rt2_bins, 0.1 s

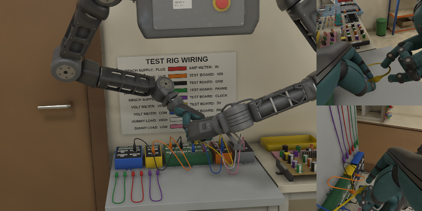R 117 -14 153, 86 0 -51, 0 100 -1, 8, tips 15 30 124, 16 63 126, 6 43 74, -10 40 66. L 163 -13 138, -50 0 -86, 0 100 0, 0, tips 14 -37 124, 16 -58 125, 7 -45 63, -10 -44 55. Base. Camera -1296 153 610, 97 -3 -23, -4 -100 -4

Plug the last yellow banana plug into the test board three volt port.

0 130 128 127 128 128 128 251 128 130 128 128 127 128 128 128 128 128 128 128 128 128 128 128 128 128 255 128 128 128 128 128 128 128 128 128 128 128 128 128 128 128
